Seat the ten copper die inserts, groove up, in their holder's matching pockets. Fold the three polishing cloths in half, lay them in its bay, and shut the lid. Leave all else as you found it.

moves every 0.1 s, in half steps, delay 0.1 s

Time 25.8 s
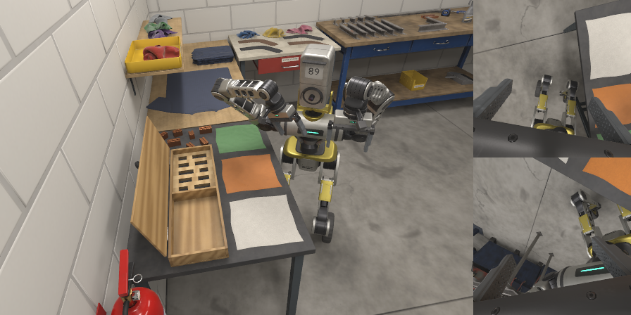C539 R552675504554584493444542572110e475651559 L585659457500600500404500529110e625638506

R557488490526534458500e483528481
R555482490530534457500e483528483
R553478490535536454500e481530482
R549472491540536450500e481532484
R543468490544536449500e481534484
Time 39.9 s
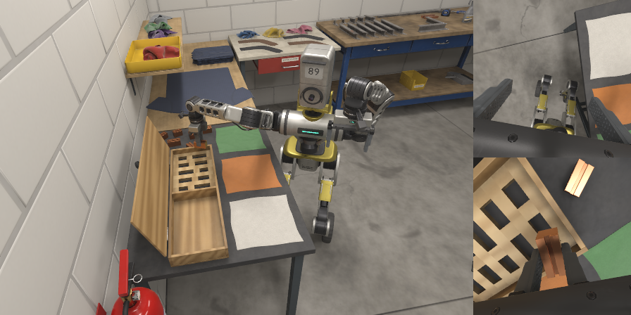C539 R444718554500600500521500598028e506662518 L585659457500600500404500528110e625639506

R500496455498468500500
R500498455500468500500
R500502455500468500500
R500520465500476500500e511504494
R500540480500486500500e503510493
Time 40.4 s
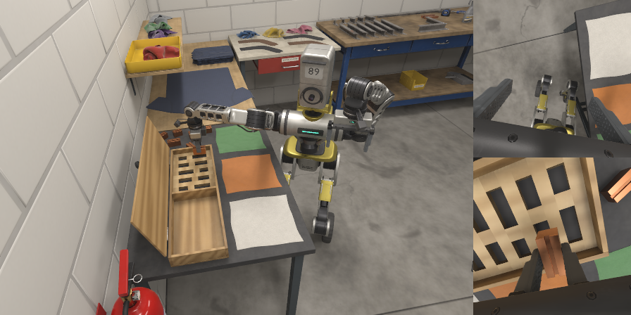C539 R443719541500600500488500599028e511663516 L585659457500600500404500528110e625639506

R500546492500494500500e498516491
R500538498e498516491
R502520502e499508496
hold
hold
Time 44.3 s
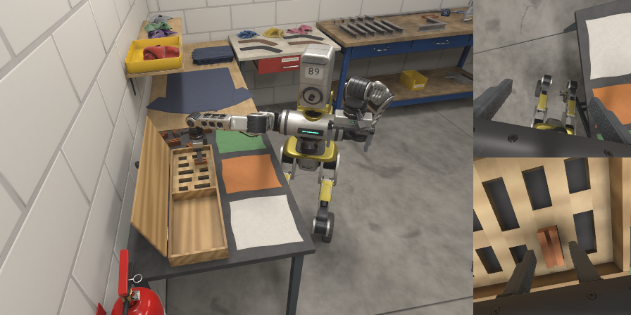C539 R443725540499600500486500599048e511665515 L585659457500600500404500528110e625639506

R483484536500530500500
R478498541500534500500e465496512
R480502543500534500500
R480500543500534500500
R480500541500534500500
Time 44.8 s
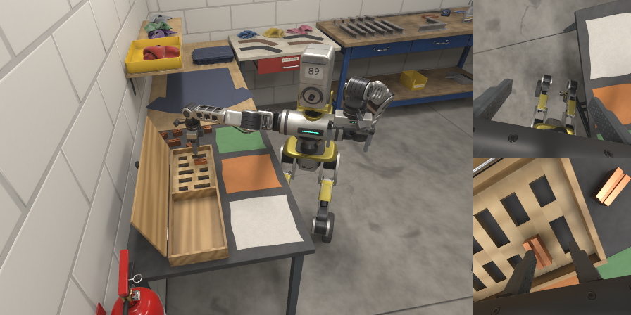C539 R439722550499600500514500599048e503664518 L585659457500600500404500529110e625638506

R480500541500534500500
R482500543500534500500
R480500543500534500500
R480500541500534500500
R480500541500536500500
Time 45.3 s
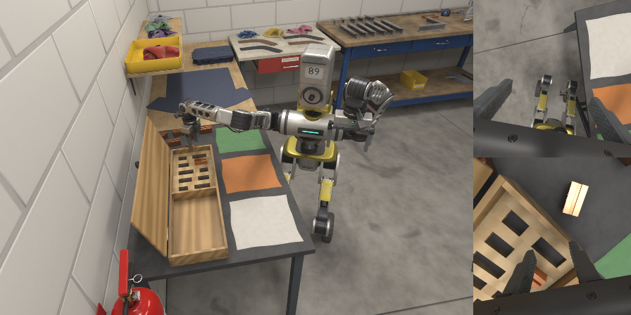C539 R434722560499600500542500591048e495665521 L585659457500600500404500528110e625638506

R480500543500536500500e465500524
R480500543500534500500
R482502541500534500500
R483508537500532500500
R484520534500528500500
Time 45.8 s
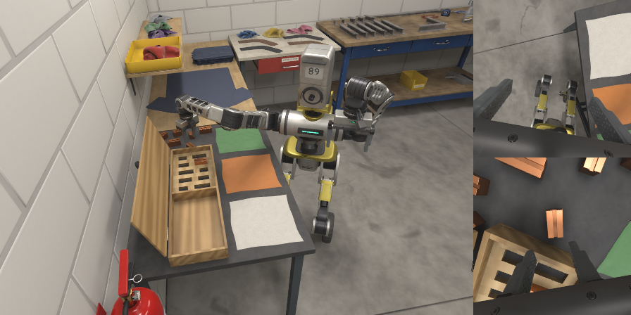C539 R429722572500600500569500572048e485667526 L585659457500600500404500528110e625639506

R488546520500516500500
R497572507
R500570502
R500552500500500500500e492514499
R500526500
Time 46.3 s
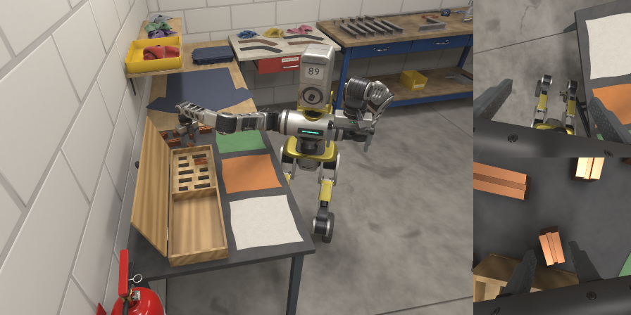C539 R426736577500600500578500562048e479674528 L585659457500600500404500528110e625638506

hold
hold
hold
R500500500500500500460
R500500500500500500460
R500500500500500500460
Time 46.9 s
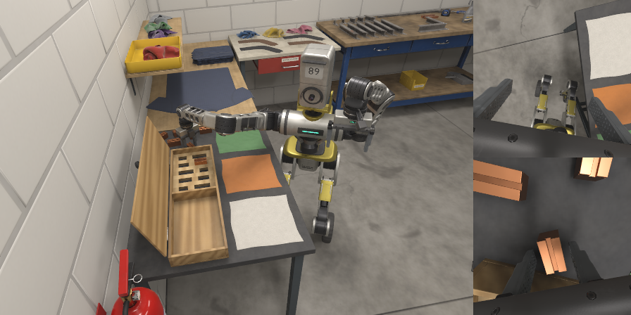C539 R426738577500600500578500562040e479674528 L585659457500600500404500528110e625638506

hold
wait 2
R500484498
R500464498
R500436500
R500418500
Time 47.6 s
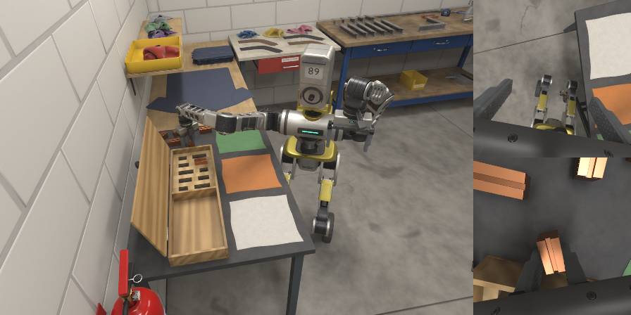C539 R426733576500600500578500562028e479672528 L585659457500600500404500528110e625638506

R499420496500496500500
R500436488500490500500
R499462475500480500500e518480499
R497486463500472500500e520488492
R496496457500468500500e519496487
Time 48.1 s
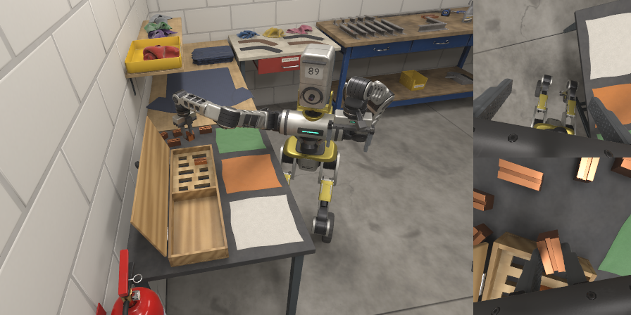C539 R426718573500600500571500570028e483666529 L585659457500600500404500528110e625639506

R496498457500468500500e519496487
R498498457500468500500
R498498457500468500500
R496498457500468500500
R496498457498468500500
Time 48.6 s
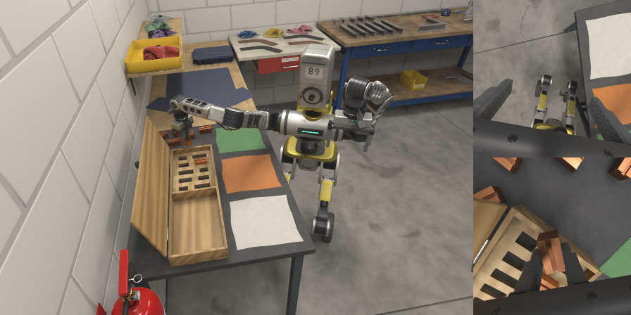C539 R425718561500600500547499588028e487665526 L585659457500600500404500528110e625639506

R498498457498468500500
R498496457500468502500
R498496457500468502500
R496498458500468500500e511496496
R496498457500468500500e509494498
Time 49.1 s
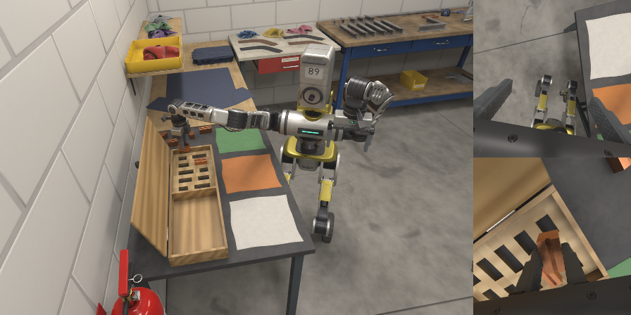C539 R424718549500600500518500598028e491666523 L585659457500600500404500528110e625639506

R498496457500468500500e509496498
R498496457500468500500e507500497
R497502461500470500500e505502495
R498520469500476500500e503508493
R500540480500486500500e500516490
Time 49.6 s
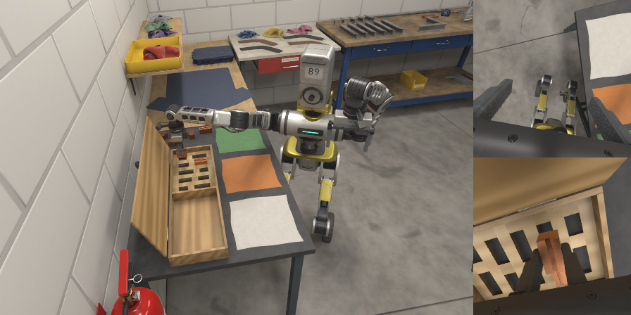C539 R423719538500600500489500599028e493665522 L585659457500600500404500529110e625639506

R500546492500494500500e498518489
R500538498e497514493
R500520502
hold
hold
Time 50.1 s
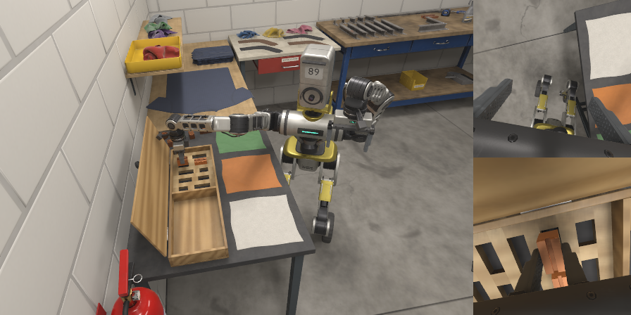C539 R423728536500600500485500599028e493669520 L585659457500600500404500528110e625639506

R502496500
hold
hold
R500500500500498502500
R500504500499498504500
R502506500499498506500
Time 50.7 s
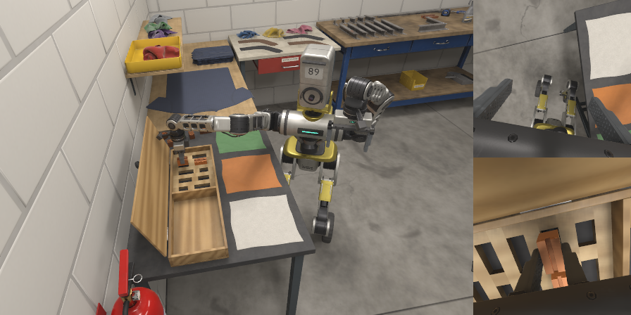C539 R423729536499600500484500599028e493669519 L585659457500600500404500528110e625639506

R502506500499498506500
R502506500
R502504500
R500504500
R500504500
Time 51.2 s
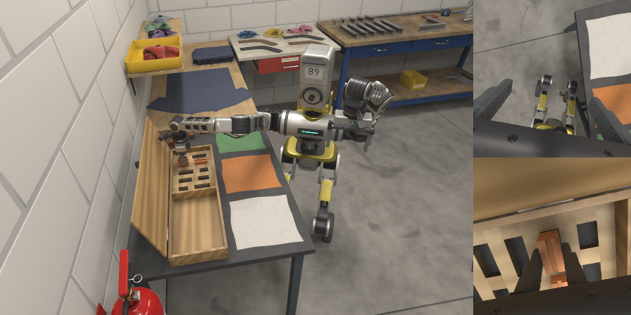C539 R423731536496600499483500599028e495670518 L585659457500600500404500528110e625639506

R500506500
R500506500
R500506500
R500506500
R502506500
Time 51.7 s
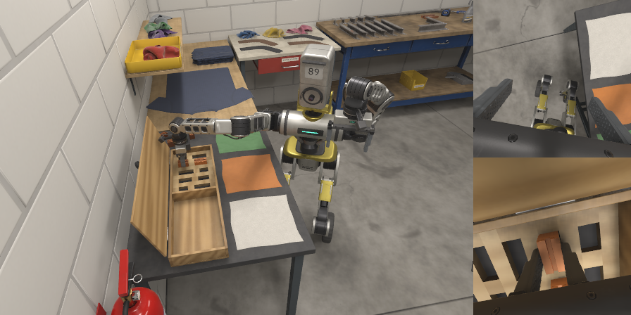C539 R423734536496600499483500599028e494671518 L585659457500600500404500528110e625639506

R502504500
R502504500
hold
R500504500
hold
R500498500
hold
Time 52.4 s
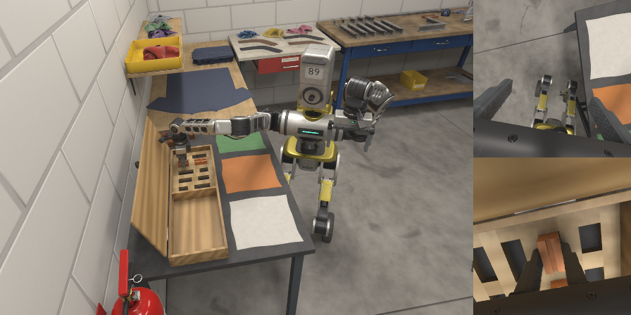C539 R423734536496600499483500599028e494671518 L585659457500600500404500528110e625639506

hold
hold
R500500500500500500512
hold
hold
hold
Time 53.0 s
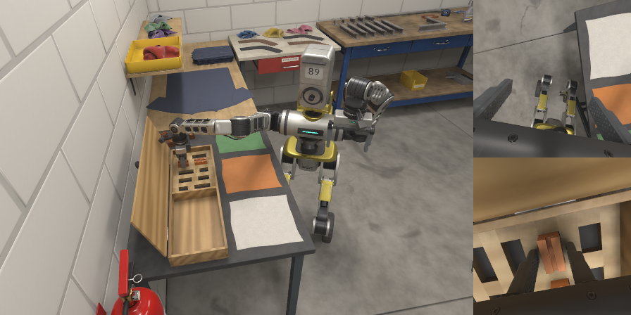C539 R423734536496600499483500599040e494671518 L585659457500600500404500528110e625639506

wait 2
R500484500
R500466500500500500508
R501448504500502500500
R502440513500506500500
R500458531500516500500
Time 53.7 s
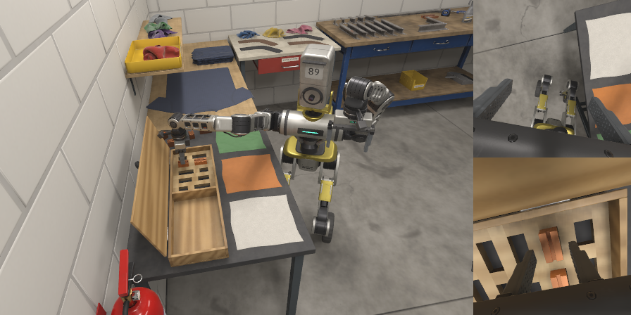C539 R423726537496600499484500599048e495669519 L585659457500600500404500528110e625639506

R499482549500528500500e489486514
R499498557498534498500
R501500559498534498500
R499500559500534500500
R499500559500534500500
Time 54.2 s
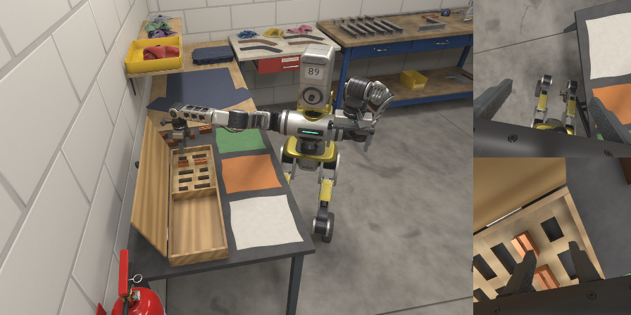C539 R423722552497600500514501599048e491666523 L585659457500600500404500528110e625639506

R501500559500534498500
R501500559500534498500
R499500559500534500500e478496520
R499502559500534500500
R501500559500534498500
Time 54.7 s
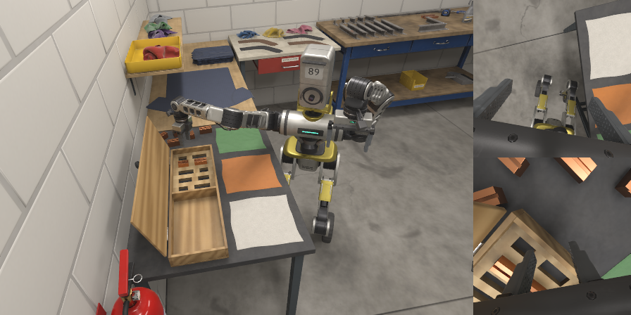C539 R423722566497600500542501591048e486666526 L585659457500600500404500528110e625639506

R501500559500534498500
R499500559500532500500
R499500559500532500500
R501500559500534500500
R501500559500534500500e474498532
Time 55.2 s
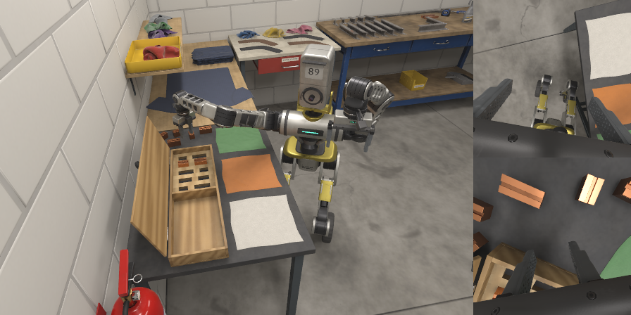C539 R424722582499600500568501573048e479667533 L585659457500600500404500528110e625639506

R499500559500534498500
R499500557500534498500
R501500557500534500500
R501502557500532500500
R500510553498530500500
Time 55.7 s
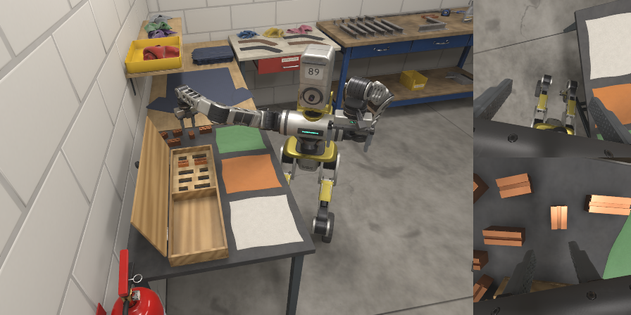C539 R424722598500600500588500548048e471668542 L585659457500600500404500528110e625639506

R498522544500526500500
R499548526500516500500e483514515
R500570510e487518504
R500568502e492518499
R500550500
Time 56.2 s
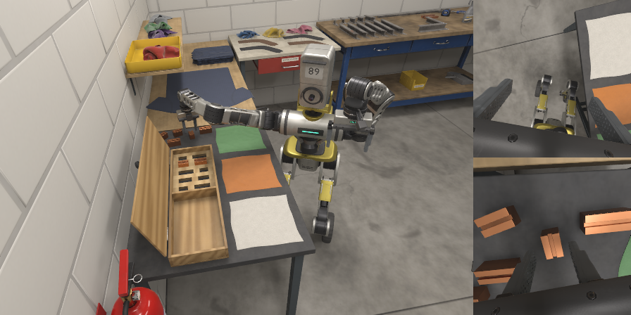C539 R424733606500600500594500533048e466671548 L585659457500600500404500528110e625639506

R500526500
hold
hold
hold
R500498498500500500460
R500500500500500500460
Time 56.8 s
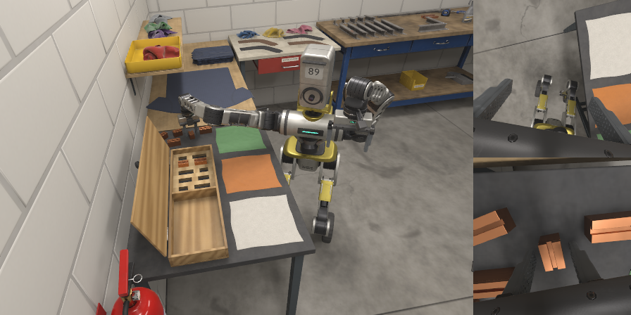C539 R424738606500600500594500533048e465674548 L585659457500600500404500528110e625639506

R500500500500500500460
R500500500500500500490
R500500500500500500490
R500500500500500500490
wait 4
R500482500
R500460500
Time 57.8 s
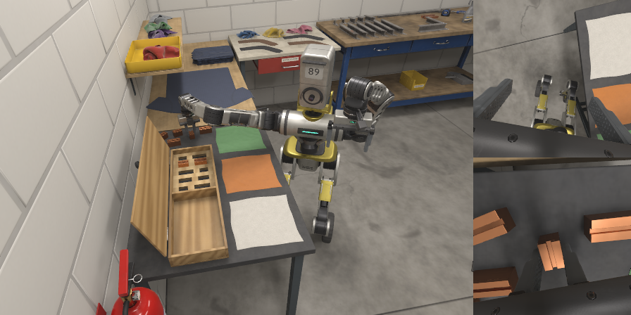C539 R424737606500600500594500533028e465673547 L585659457500600500404500528110e625639506

R500434500
R500418498
R500422492500494500500
R499440482500486500500
R498468469500478500500e519480485
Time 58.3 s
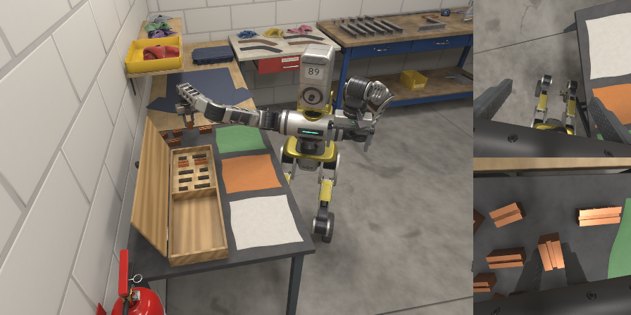C539 R424719604500600500593500538028e468668547 L585659457500600500404500528110e625639506

R496488457500470500500e521486477
R497498453500466500500e521492473
R497498451500466500500e521494473
R497498453500468500500e521496473
R497498453500468500500e519496475
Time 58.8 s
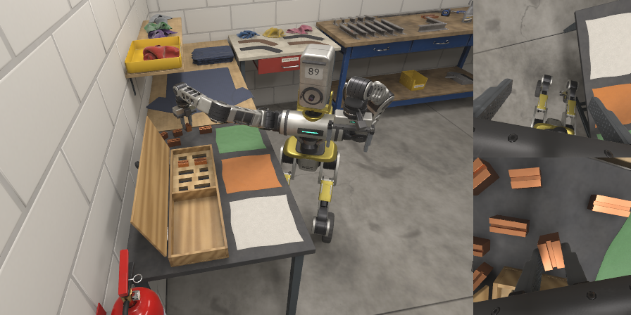C539 R423718592500600500577500563028e473666540 L585659457500600500404500528110e625639506

R497498453500466500500e521494477
R497498451500466500500e520494479
R499498451500466500500e520496479
R499498453500466500500e520496481
R497498453500466500500e519496483
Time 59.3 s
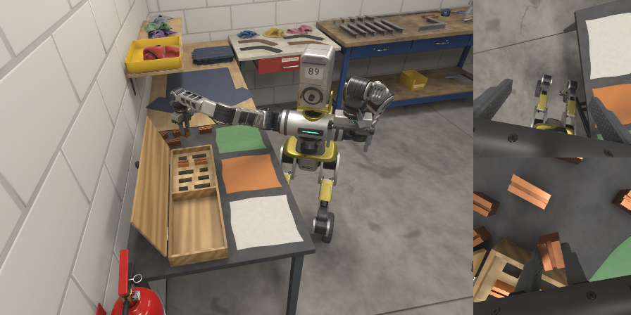C539 R422718580500600500556500583028e478665535 L585659457500600500404500528110e625639506

R497496453500466500500
R497498453500468500500
R497498453500468500500
R497498451498466500500
R497496451498466500500
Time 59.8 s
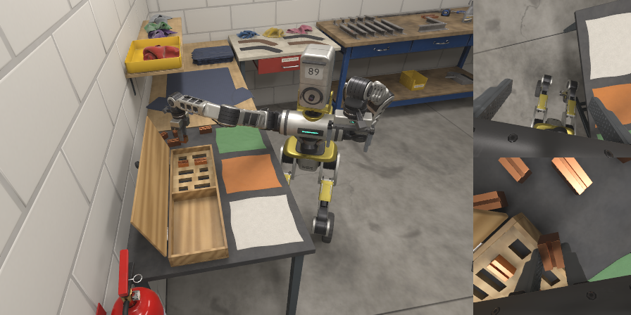C539 R421718566500600500524500597028e483664530 L585659457500600500404500528110e625639506

R497498453500466500500
R497498453500466500500e516494491
R497498453500466500500e516494493
R498500455500468500500e514498490
R498518465500476500500e508506489
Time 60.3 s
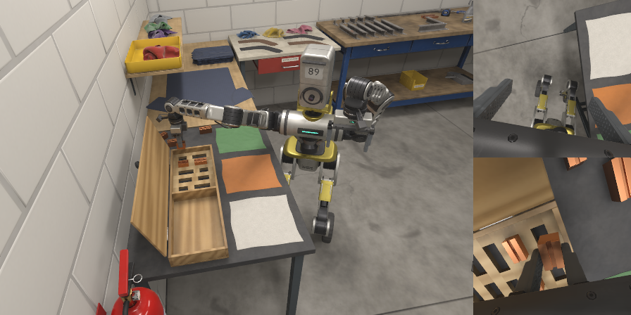C539 R420718554500600500495500600028e487664528 L585659457500600500404500528110e625639506

R499538475500484500500e502514488
R498546487500492500500e498518489
R501540496
R502522500
hold
